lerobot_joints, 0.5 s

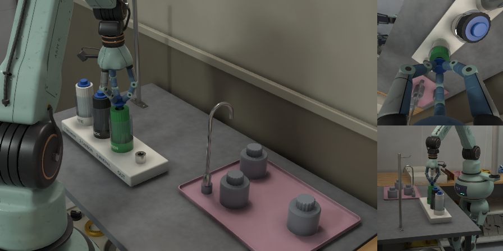R joints -18 28 95 -4 54 30, 488 153 1023, -2 -4 -100, 99 -17 -2, 16, tips 0 -17 146, 12 7 145, -16 8 145. Torso joints 313. Base. Camera -549 -625 1647, 77 41 -49, 48 -88 0
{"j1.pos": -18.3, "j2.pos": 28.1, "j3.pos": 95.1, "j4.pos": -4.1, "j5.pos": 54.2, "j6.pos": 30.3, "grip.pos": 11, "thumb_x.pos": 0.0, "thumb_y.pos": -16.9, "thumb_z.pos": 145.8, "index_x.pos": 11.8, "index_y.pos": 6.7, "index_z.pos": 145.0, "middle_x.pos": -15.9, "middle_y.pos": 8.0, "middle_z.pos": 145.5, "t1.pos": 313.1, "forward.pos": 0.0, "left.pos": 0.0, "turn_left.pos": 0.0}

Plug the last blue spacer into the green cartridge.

{"j1.pos": -18.1, "j2.pos": 30.3, "j3.pos": 95.9, "j4.pos": -4.3, "j5.pos": 51.3, "j6.pos": 30.4, "grip.pos": 1, "thumb_x.pos": -1.0, "thumb_y.pos": 4.2, "thumb_z.pos": 133.6, "index_x.pos": -6.3, "index_y.pos": -5.4, "index_z.pos": 132.9, "middle_x.pos": 7.2, "middle_y.pos": -9.0, "middle_z.pos": 128.3, "t1.pos": 312.9, "forward.pos": 0.1, "left.pos": -0.1, "turn_left.pos": 0.0}
